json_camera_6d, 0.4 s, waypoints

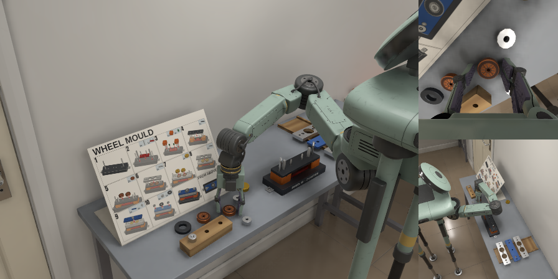R 65 220 1297, 0 87 50, 100 1 -2, 56. Base. Camera 865, 0 -86 -50
{"arm": {"position": [0.065, 0.220, 1.297], "rotation": [0.023, -0.501, 0.865, 1.000, 0.015, -0.018], "gripper": 0.056}, "base": [0.000, 0.000, 0.000]}

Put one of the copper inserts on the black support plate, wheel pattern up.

{"arm": {"position": [0.065, 0.220, 1.297], "rotation": [0.023, -0.507, 0.861, 1.000, 0.018, -0.016], "gripper": 0.034}, "base": [0.000, 0.000, 0.000]}
